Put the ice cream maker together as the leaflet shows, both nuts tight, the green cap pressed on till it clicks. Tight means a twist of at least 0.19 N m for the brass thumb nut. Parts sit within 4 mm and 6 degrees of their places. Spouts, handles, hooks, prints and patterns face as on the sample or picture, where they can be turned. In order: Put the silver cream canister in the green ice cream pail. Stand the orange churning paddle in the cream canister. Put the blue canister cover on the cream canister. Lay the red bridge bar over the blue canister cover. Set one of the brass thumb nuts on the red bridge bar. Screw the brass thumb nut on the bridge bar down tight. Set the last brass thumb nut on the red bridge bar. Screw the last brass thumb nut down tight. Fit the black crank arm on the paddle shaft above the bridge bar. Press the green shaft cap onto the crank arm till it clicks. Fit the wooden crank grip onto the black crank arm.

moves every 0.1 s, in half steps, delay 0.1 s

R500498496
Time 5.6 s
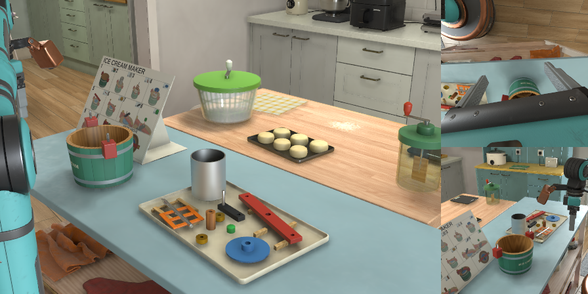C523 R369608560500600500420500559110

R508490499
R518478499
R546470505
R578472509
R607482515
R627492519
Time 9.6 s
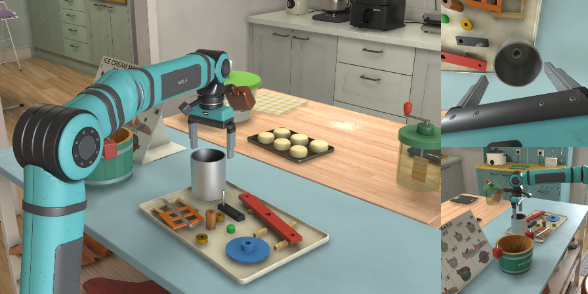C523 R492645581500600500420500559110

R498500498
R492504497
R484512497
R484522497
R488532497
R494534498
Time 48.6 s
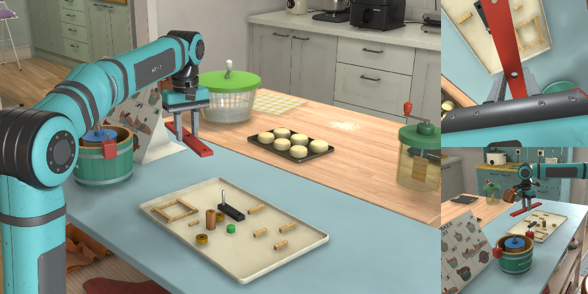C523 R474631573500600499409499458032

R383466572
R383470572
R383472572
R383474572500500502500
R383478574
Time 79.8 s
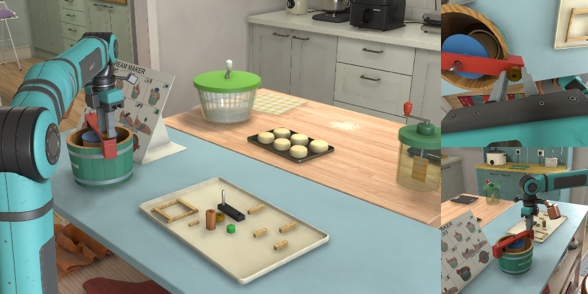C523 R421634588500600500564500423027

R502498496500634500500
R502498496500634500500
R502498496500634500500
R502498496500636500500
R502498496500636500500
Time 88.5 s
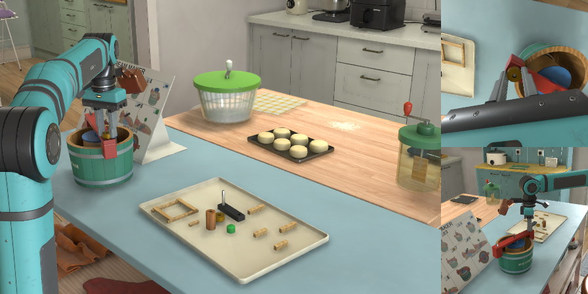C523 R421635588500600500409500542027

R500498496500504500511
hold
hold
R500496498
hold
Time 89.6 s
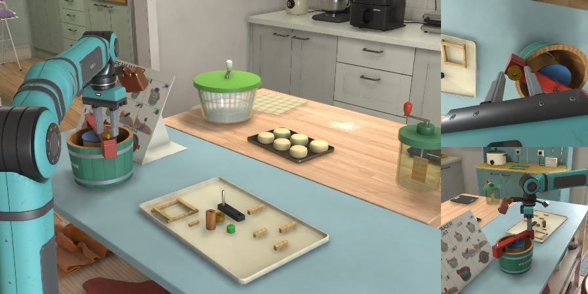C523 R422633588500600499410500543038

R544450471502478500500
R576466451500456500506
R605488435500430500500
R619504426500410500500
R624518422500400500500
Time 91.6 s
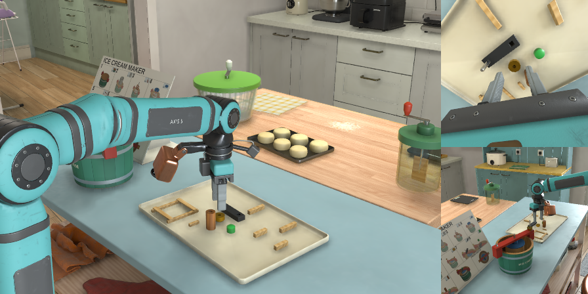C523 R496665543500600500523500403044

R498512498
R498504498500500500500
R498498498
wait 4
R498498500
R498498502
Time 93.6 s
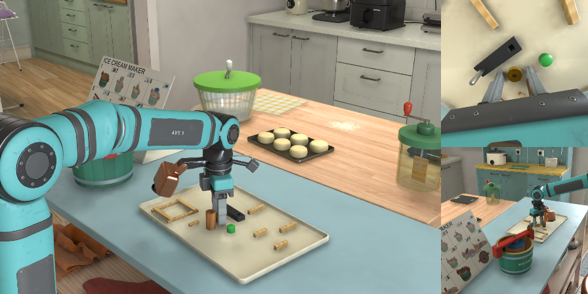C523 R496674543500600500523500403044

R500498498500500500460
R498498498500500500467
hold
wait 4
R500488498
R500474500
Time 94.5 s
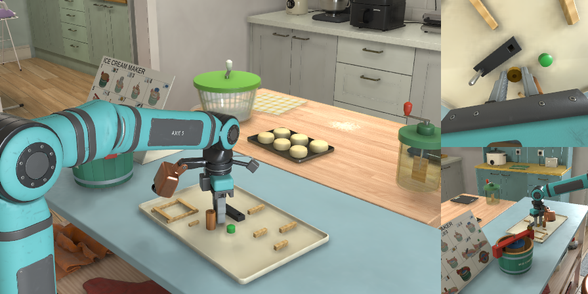C523 R496674543500600500523500403027

R498450502
R492428505500498500500
R474410522500492500500
R455402541500486500500
R436406562500478500500
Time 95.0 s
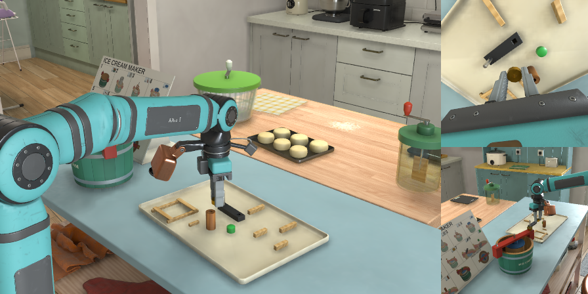C523 R494661545500600500526500403027

R423416573500472500500
R414426582500468500500
R412434586502466500500
R410440588502466500500
R408446588502466500500
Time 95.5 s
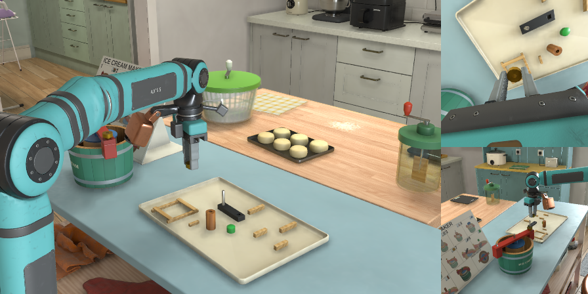C523 R477645562501600500546499411027

R406450588500466502500
R406454590500466502500
R405458592500466502500
R405460592500466500500
R403462592502466500500
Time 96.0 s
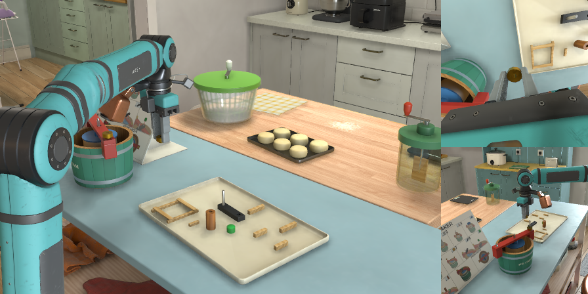C523 R456634582500600499567499426027

R403464592502468500500
R403466594502468502500
R403470594500466502500
R403472594500466502500
R403474592500466500500
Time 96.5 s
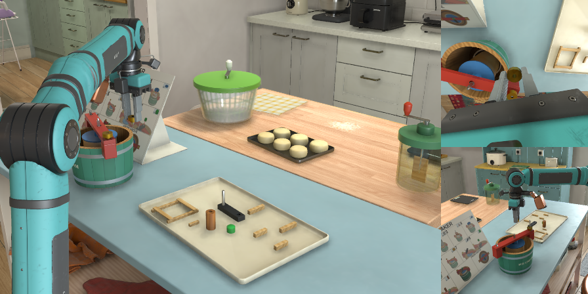C523 R435627603500600499583499445027

R403476592502466500500
R403480594502466500500
R403486594502468500500
R403490594500470500500
R410498586500474502500
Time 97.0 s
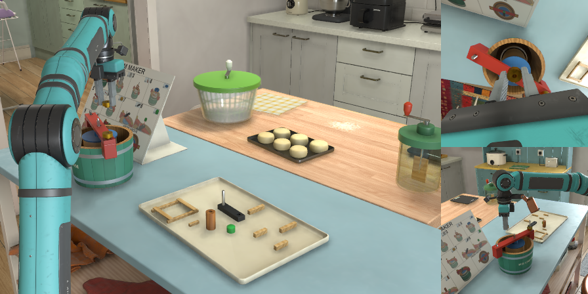C523 R414623624501600500595499467027

R421508575500480502500
R440520554
R461528535502494500500
R479526517
R494520506
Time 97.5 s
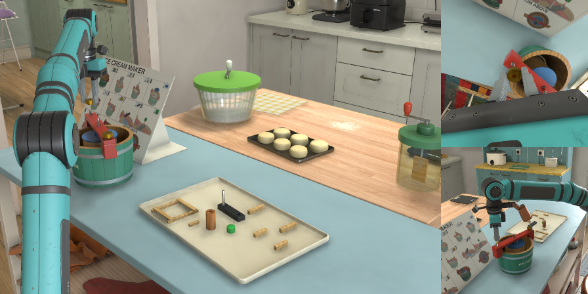C523 R400627638500600499598499479027

hold
hold
R500498498
hold
hold
hold
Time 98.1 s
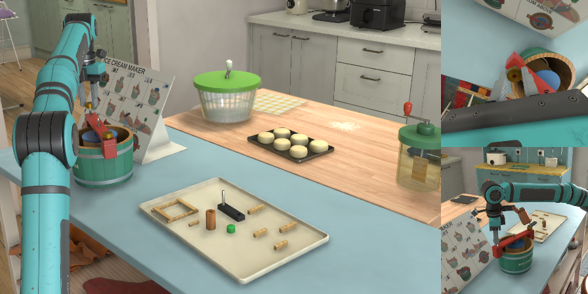C523 R399630638500600500598500479027

hold
R502494494
hold
hold
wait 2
R502502496
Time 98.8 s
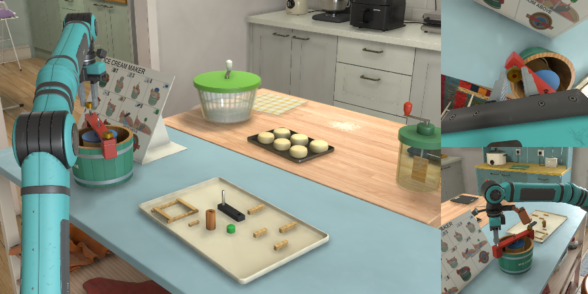C523 R399629638500600500598500479027

R502508496
R502514498
R500518498
R500518498
R500516496
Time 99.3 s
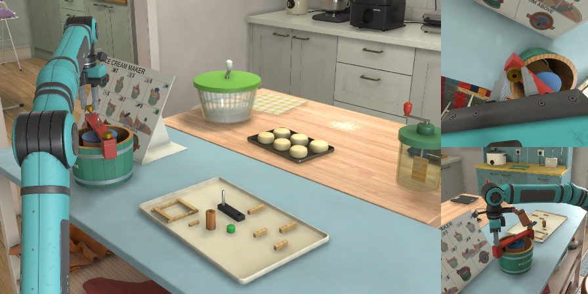C523 R400632638500600500598500479027

R500510496
hold
hold
R500500496500524500506
R500500496500552500500
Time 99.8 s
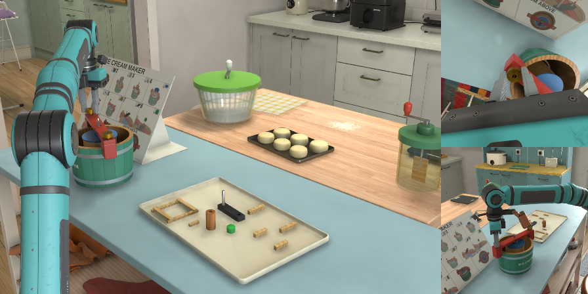C523 R400634638500600500598500479027

R500500496500590500500
R500500496500616500500
R500500496500634500500
R500500496500638500500
R500500496500640500500
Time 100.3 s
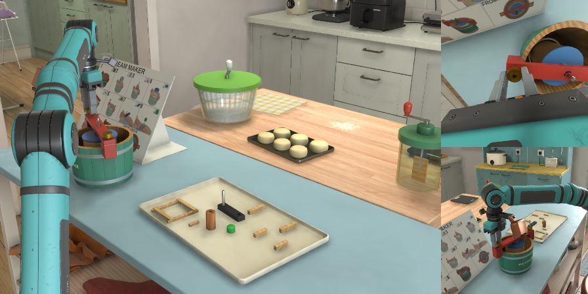C523 R399634638500600500557500418028

R500500496500640500500
R500500496500640500500
R500500496500640500500
R500500496500640500500
R500500496500640500500
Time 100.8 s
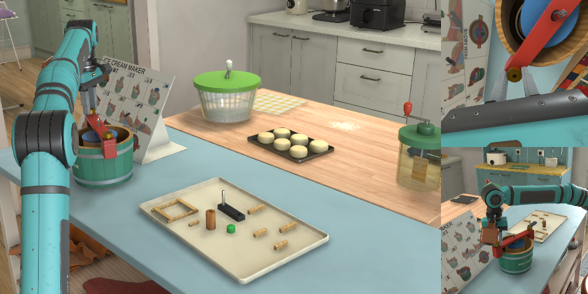C523 R399634638500600500457500410028

R500500496500638500500
R500500496500638498500
R500500496500640498500
R500500496500640498500
R500500496500640500500
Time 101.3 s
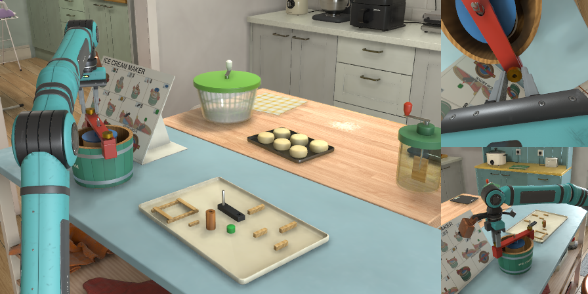C523 R399634638500600500400500492028

R500500496500640500500
R500500496500640500500
R500500496500640498500
R500500496498640500500
R500500496498640500500
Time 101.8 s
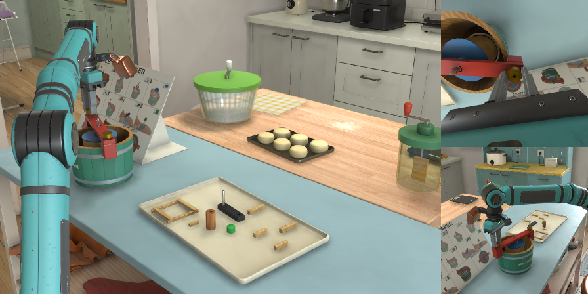C523 R400634638500600500443500582028

R500500496498640500500
R500500496498638500500
R500500496498638500500
R500500496498640500500
R500500498498638500500
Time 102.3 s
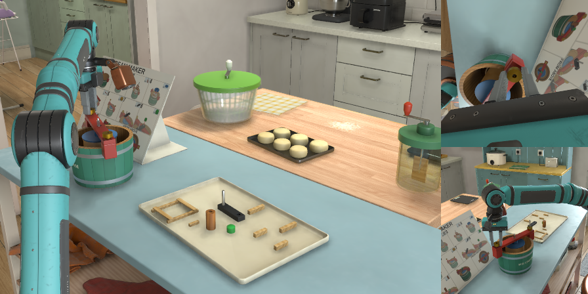C523 R400634638500600500542500591028

R500500498498622500500
R500500498500598500500
R500500498500564500500
hold
hold
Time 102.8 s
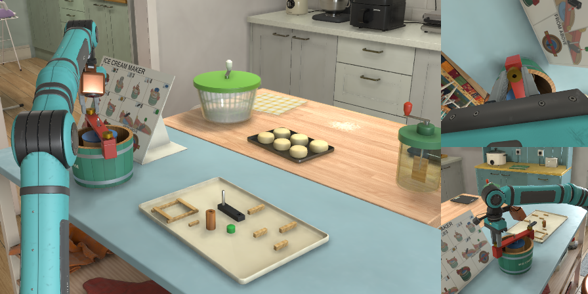C523 R400634638500600500593500536028

hold
hold
R500500498500500500510
R500500498500500500509
hold
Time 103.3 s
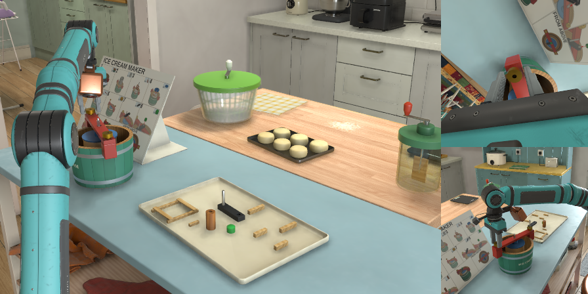C523 R399635638500600500594500535037

hold
R500496496500492500500
R500496496500470500500
R500496496500438502500
R500496496500404502500
R502496496500378500500
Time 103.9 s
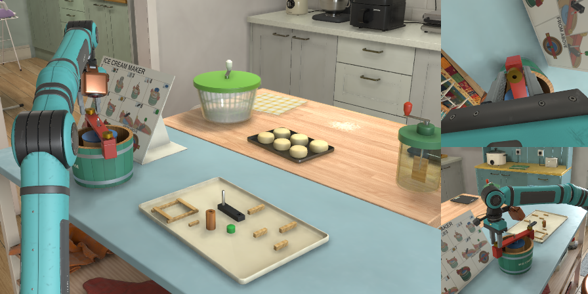C523 R399635638500600500587500549037

R500496498502366500500
R500496498502362500500
R500496496500362500500
R500496496500362500500
R500496496500362500500
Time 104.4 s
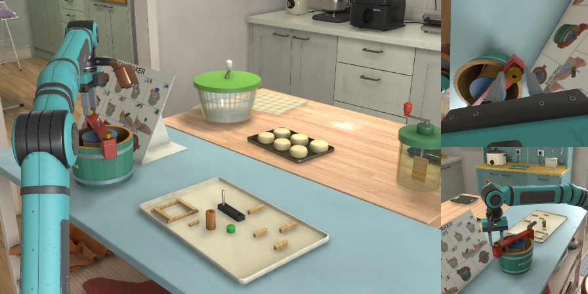C523 R400635638500600500509500600037

R500496498502362500500
R500496498502362500500
R500496496502362500500
R500496496502362500500
R502496496500362502500
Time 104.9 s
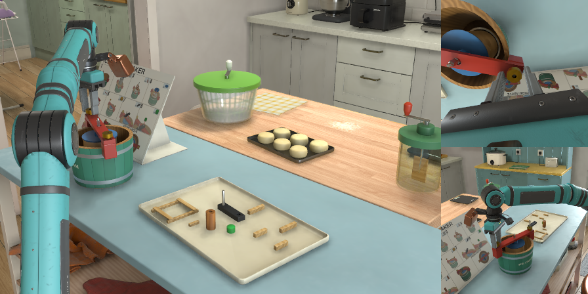C523 R399635638500600499418501558037

R502496498500362502500
R502496498500362500500
R500496498502362500500
R500496496500362500500
R500496496500362502500
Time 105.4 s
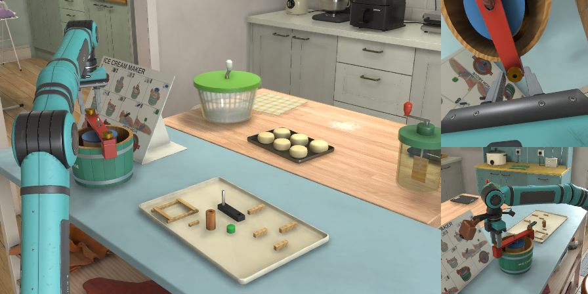C523 R400635638501600500409501458037

R500496498500362502500
R500496498500362502500
R500496496500362500500
R500496496500362500500
R500496496500362500500
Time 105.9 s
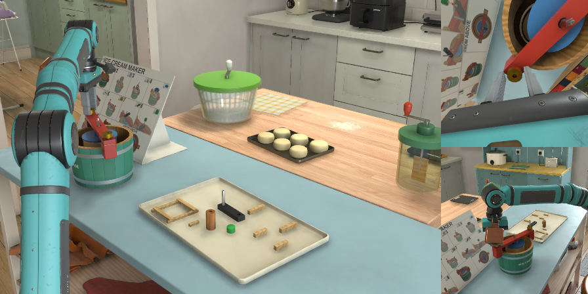C523 R400634638500600500491500400037

R500496498500362500500
R500496498498362500500
R500496498498368500500
R500496496500388500500
R500496496500414500487
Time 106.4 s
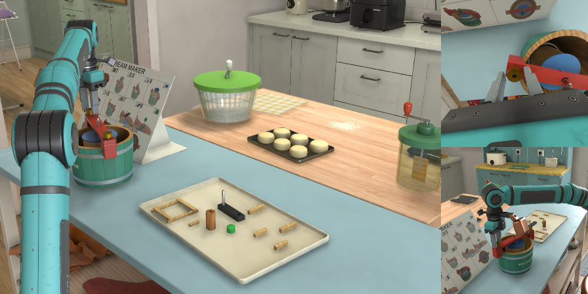C523 R399634638500600500581500441037

R500496496500448500500
hold
hold
hold
hold
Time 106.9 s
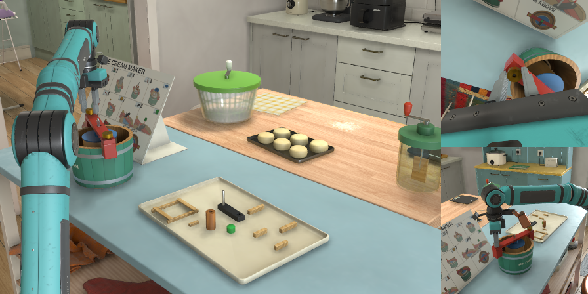C523 R399634638500600500598500478027

R500496498500526500500
R500496498500552500500
R500496498500590498500
R500496498500614498500
R500496498500632500500
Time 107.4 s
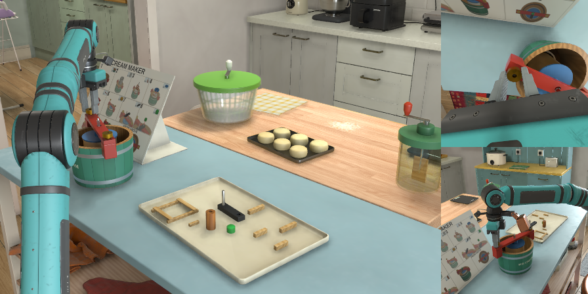C523 R399634638500600500584500446028

R500496498502638500500
R500496498502638500500
R500498498502638500500
R500498498502638500500
R500498496502638500500
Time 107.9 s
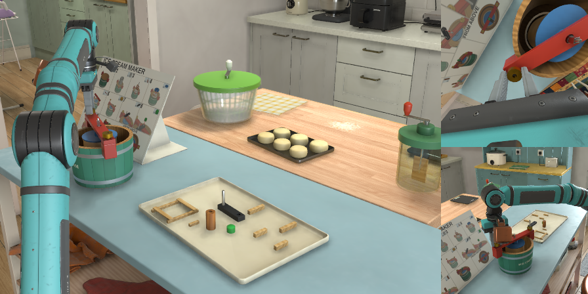C523 R399634638500600499496499400027

R500498496502638500500
R500498496502638498500
R500498496500638498500
R500498496500638498500
R500498496500638500500
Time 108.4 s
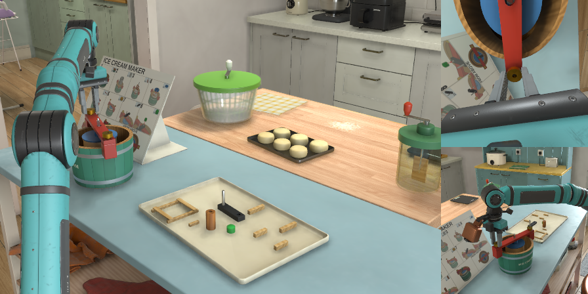C523 R399634638500600500412500453027

R500498496500638500500
R500498496500638498500
R500498496500638498500
R500498496500638498500
R500498496500638498500
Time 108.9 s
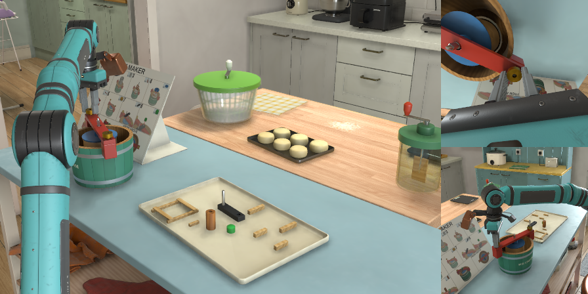C523 R400634638500600500415500553027

R500498496500638500500
R500498496498638500500
R500498496498638500500
R500498496498638500500
R500498496498638500500
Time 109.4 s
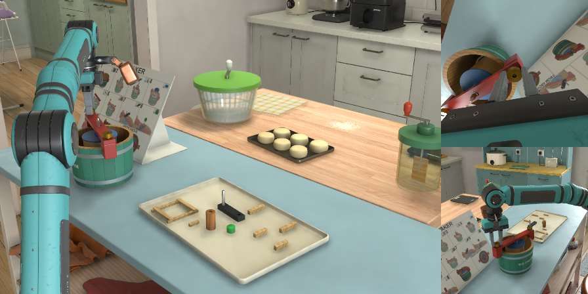C523 R400635638500600500503500600027

R500498498498638500500
R500498498500638500500
R500498498500620500500
R500498498500598500500
R500498498500562502500
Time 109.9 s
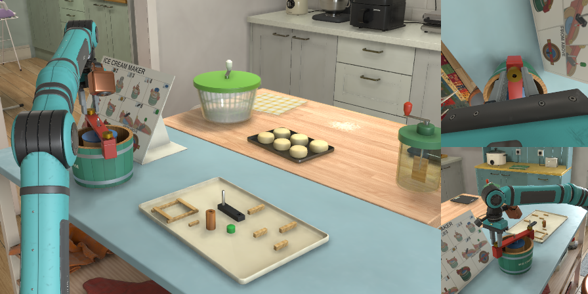C523 R400635638500600500585500552027

hold
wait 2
R500498496500500500500
hold
R500498496500500500510
hold
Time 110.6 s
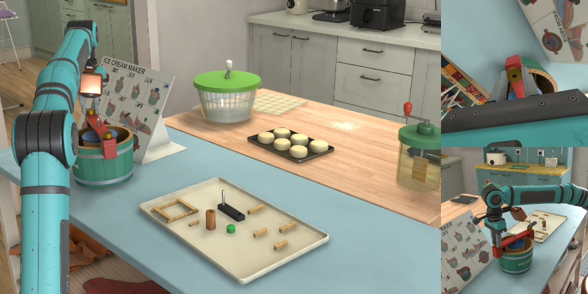C523 R400635638500600500594500534027

hold
hold
R500494498500498500500
R500496498500480500500
R500496498500456500500
R500498496500420500500
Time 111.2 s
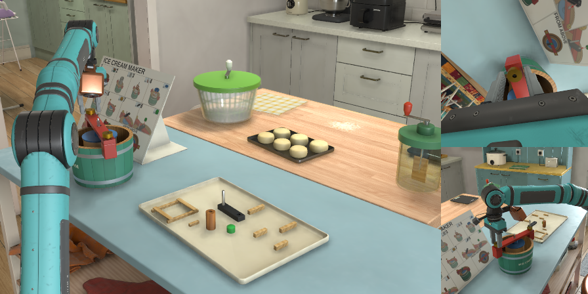C523 R399635638500600500592500539037

R500496496500390500500
R500496496500370500500
R500496498500362500500
R500496498502362500500
R500498498502362500500
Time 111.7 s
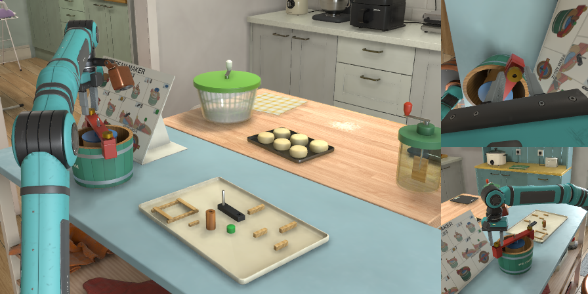C523 R399635638500600499530501595037

R500496496502362500500
R502496496500362500500
R500496496500362500500
R500496498500362500500
R500498498502362500500
